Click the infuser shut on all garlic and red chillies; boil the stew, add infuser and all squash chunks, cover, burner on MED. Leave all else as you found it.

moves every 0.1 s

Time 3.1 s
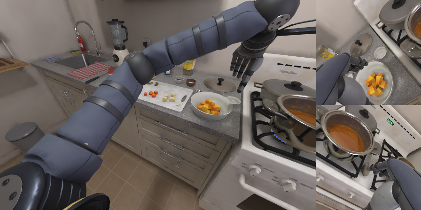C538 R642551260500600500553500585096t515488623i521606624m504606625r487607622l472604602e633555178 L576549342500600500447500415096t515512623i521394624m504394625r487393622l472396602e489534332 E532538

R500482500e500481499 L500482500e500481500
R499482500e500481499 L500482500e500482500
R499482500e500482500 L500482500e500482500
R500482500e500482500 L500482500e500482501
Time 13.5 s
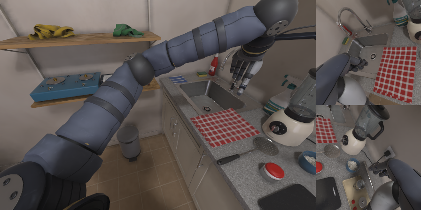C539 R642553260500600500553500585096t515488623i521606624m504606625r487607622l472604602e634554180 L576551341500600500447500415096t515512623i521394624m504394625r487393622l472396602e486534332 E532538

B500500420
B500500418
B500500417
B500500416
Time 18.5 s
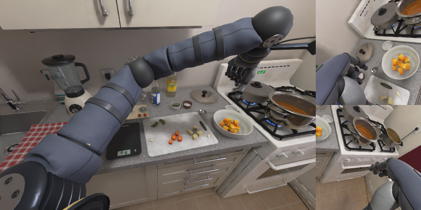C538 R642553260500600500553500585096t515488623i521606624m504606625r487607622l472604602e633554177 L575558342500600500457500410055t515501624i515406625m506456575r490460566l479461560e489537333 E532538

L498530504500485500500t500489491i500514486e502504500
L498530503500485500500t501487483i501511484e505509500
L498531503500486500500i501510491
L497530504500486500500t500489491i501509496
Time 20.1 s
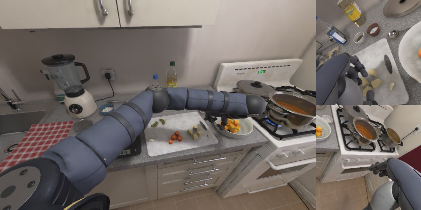C538 R642552260500600500553500585096t515488623i521606624m504606625r487607622l472604602e633554177 L571611349500600499544500410018t517476606i517431608m506456574r490460567l479461560e502559329 E532538

L498528503501486500500e510513492
L498532503500486500500
L499527502500488500500
L499514501
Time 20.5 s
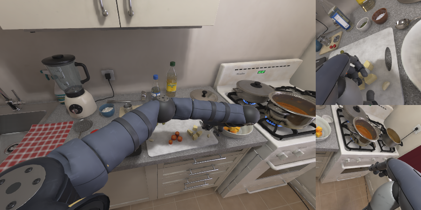C538 R642552260500600500553500585096t515488623i521606624m504606625r487607622l472604602e633554177 L571624350500600500561500421018t517476606i517431608m506456574r490460567l479461560e507566325 E532538

hold
hold
hold
hold
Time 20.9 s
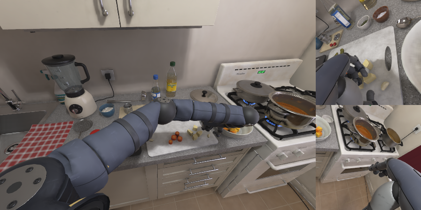C538 R642552260500600500553500585096t515488623i521606624m504606625r487607622l472604602e633554177 L571625350500600500562500421018t517476606i517431608m506456574r490460567l479461560e507567325 E532538

L504514503t500501500i500499499
L507528506
L505528504i500499500
L502520502
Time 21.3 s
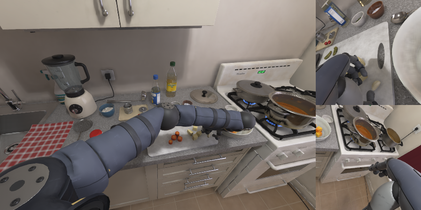C538 R642553260500600500553500585096t515488623i521606624m504606625r487607622l472604602e633554177 L572634352499600500562500421019t517477606i517429608m506456574r490460567l479461560e510572321 E532538

L500516500
L499515500
L499509500
L500508499t500496500i500504500
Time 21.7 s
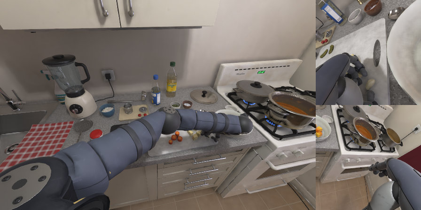C538 R642552260500600500553500585096t515488623i521606624m504606625r487607622l472604602e633554178 L573638353499600501562501421019t517477606i517429608m506456574r490460567l479461560e511574321 E532538

Li500505500
Lt501496500i501505500
Li501505500
Lt501498500i501505500
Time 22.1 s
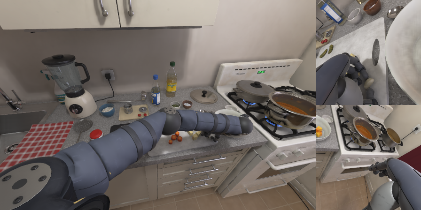C538 R642553260500600500553500585096t515488623i521606624m504606625r487607622l472604602e633554177 L573639352499600501562501421012t517472606i518435607m506456574r490460567l479461560e511575320 E532538

Lt500498500i500504500
Lt500497501i500504501
Lt500497501i500504501
Lt500496501i500504501
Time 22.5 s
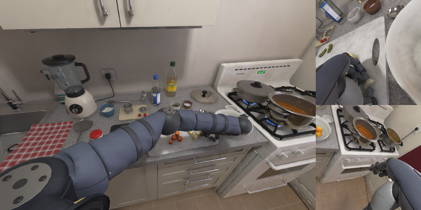C538 R642552260500600500553500585096t515488623i521606624m504606625r487607622l472604602e633554177 L573639352500600501562501421006t517469607i518440608m506456574r490460567l479461560e511575320 E532538

L500502500t500496500i500505500
Lt500499500i500501500
Lt500499499i500502499m500500499r500500499l500500499
Lt501497498i501504498m500500497r500500497l501500497
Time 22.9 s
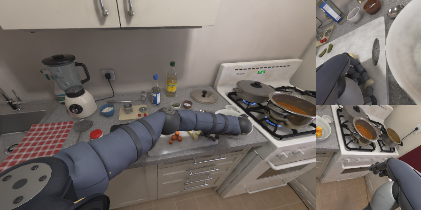C538 R642552260500600500553500585096t515488623i521606624m504606625r487607622l472604602e633554177 L573639352500600501562500421004t517468606i518442607m506456574r490460566l478461560e511575321 E532538

Lt501495497i501505497
Lm500500497r500500497l501499497
Lt500495498i501506498m500500497r500500497l501500497
Lm500500497r500500497l500500498
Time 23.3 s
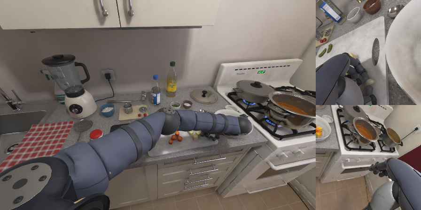C538 R642552260500600500553500585096t515488623i521606624m504606625r487607622l472604602e633554177 L573639352500600501562501421002t518466606i519443607m506456569r490460562l479461555e511575320 E532538

Lm500500497r500500497l500500498
Lm500500497r500500497l500500498
L500501499
L500496499m500500497r500499498l500499498
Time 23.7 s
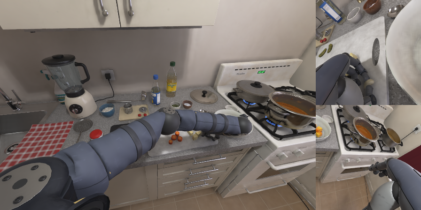C538 R642552260500600500553500585096t515488623i521606624m504606625r487607622l472604602e633554177 L573639352500600500562500421002t518466606i519443607m506456566r490460559l479460553e510575321 E532538

L500487500
L496470503500501500500t501496498i501505498m500500497r500499498e491481511
L488457506500503500500t500498499i500503499m500499498r499499499l500499499e483474519
L474461511499504500500t500499499m500499500r499498500l500499500e468478526
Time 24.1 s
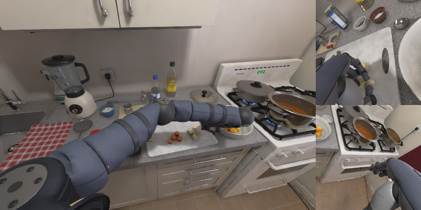C538 R642553260500600500553500585096t515488623i521606624m504606625r487607622l472604602e632554177 L569626354500600500559500420002t518466606i518443608m506455563r490459557l478459551e506568325 E532538

L462475517499504500500t500498498m500500502e458486528
L455489522500504500500t500497498i501504497m500500501e453493526
L452497523500503500500i501505497r500499499e451496522
L451500522499503500500t500496498i501506497m500500499l500500499e450497518
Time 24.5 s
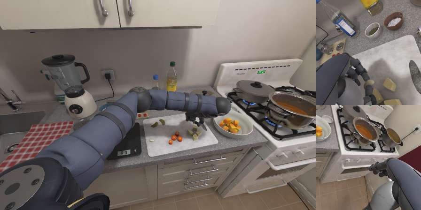C539 R642553260500600500553500585096t515488623i521606624m504606625r487607622l472604602e633554177 L549621363500600500555500417002t518466606i518443607m506455564r490457557l478458552e486564336 E532538

L452499522499504500500e450497514
L452500522500504500500e451497510
L451500522500503501500r500500499e452494507
L451501522500503501500m500499499
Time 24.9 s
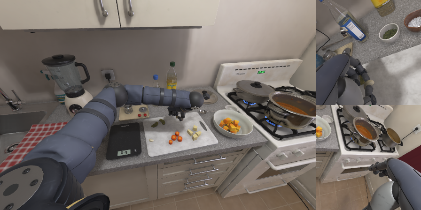C538 R642552260500600500553500585096t515488623i521606624m504606625r487607622l472604602e633553177 L528620373500600500550500414002t517466606i519443608m506455563r490457556l478459551e464561342 E532538

L452500522500503500500
L452499523500503500500
L452500522500504500500e454494494
L452500522500504500500t501499499i501503498
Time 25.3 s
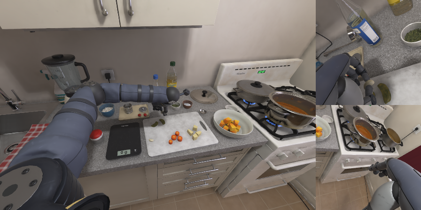C538 R642552260500600500553500585096t515488623i521606624m504606625r487607622l472604602e633554177 L507621383500600500545500411002t517466606i519443608m506454563r490457556l478459551e443560340 E532538

L452500522500503500500i500502499m500501502r500500501l501500501
L452501522500503500500m500501503r500501502l501501502
L452500522500504500500r500501502
L452499522500504500500t499499499m500500502r500500502
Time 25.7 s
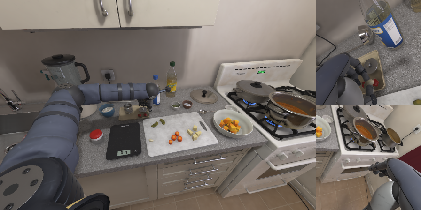C538 R642553260500600500553500585096t515488623i521606624m504606625r487607622l472604602e633554177 L486621393500600500540500408002t518466606i518442608m506456565r490458558l479459553e425560335 E532538

L451499522500503500500r500500501l500500501e469495485
L451500522500503500500i501504498e471495484
L452500522501503500500e475498485
L453502522501504500500e478498486
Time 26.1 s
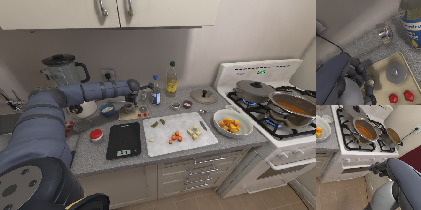C538 R642552260500600500553500585096t515488623i521606624m504606625r487607622l472604602e633554177 L464621403500600500536500407002t518466606i519443608m506455566r490458559l478459553e413558328 E532538

L456505520500504500500e483499488
L469512514500503500500t500498499e490504492
L482518508i501505498m500500499r500500499l500500499e496504497
L493512504t501497498i501505497m500500498r500499498l500499499e499502499
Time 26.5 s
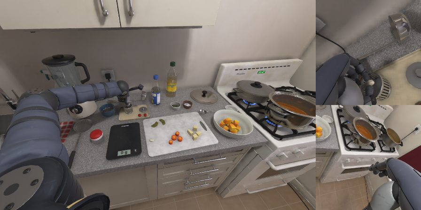C538 R642552260500600500553500585096t515488623i521606624m504606625r487607622l472604602e633554177 L452627408500600499532499405002t518466606i519443608m506455566r490458558l478459553e408559325 E532538

L499503501t500499499i500503498
Lm500501500r499500500l501500500
Lm500500501r500501501l501501501
Lm500500502
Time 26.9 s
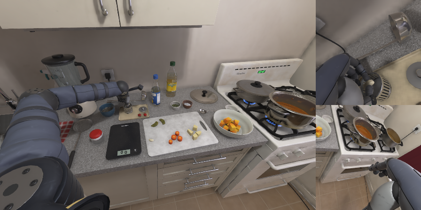C538 R642552260500600500553500585096t515488623i521606624m504606625r487607622l472604602e633554177 L452626408500600500532500405002t518466606i518443607m506456565r490458558l479460553e408559325 E532538

L500503500r500500501
L500504500i500502499
L500503500t500499500i500501500m500500499
Lt500501500i500499500r500500499
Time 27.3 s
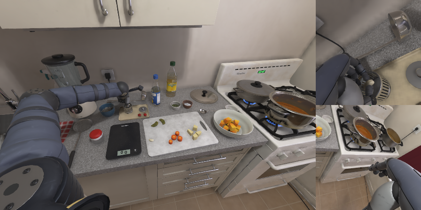C538 R642552260500600500553500585096t515488623i521606624m504606625r487607622l472604602e633554177 L452627408500600500532500405003t518466606i518442608m506456566r490458559l479460553e408559325 E532538

Lt500503500i500498499
Lt500504500i500497499
Lt500505500i499496500
Lt500507500i499491501m500501504r500500502l500500502
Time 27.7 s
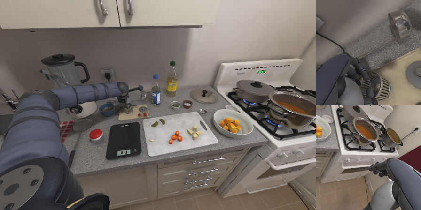C538 R642552260500600500553500585096t515488623i521606624m504606625r487607622l472604602e633554177 L452627408500600500532500405010t518472606i518438607m506456565r490458558l479460553e408559325 E532538

Lt499505500m500500506
Li499494500m500500506r500503504
Lm500500505r500502504l500500502
L501498498500501500500t500501500i500498500r500502503
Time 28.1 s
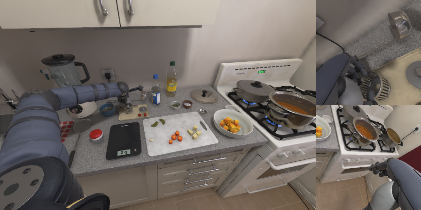C538 R642552260500600500553500585096t515488623i521606624m504606625r487607622l472604602e633554177 L452627408500600500532500405017t517476606i517430608m506456573r490461563l478460556e408559325 E532538

L508486487500504500500i500499500r500500502l500500502
L516476474500507500500m500500501r500500502
L521481464500508500500l500500502
L525493458500509500500r500499501
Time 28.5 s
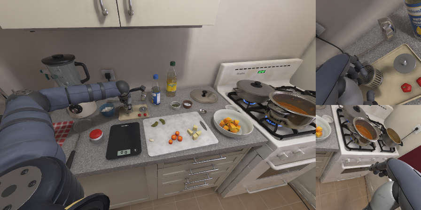C538 R642552260500600500553500585096t515488623i521606624m504606625r487607622l472604602e633554178 L461620394500600501520501402019t517476606i517430608m506457574r490460565l478460558e402558321 E532538

L527499457500509500500r500499501
L527501457499508500500l501501501
L527501457499508500500
L527500456500508500500
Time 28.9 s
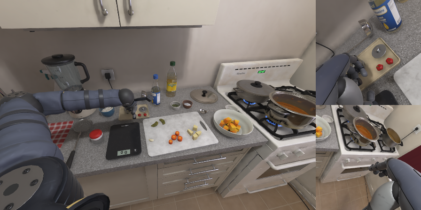C538 R642552260500600500553500585096t515488623i521606624m504606625r487607622l472604602e633554177 L472620377500600501510501400019t517476606i517430608m506457574r490460566l479461559e401558319 E532538

L527500456500508500500
L528500456499508500500e505497506
L528500457499508500500
L527502458499508500500
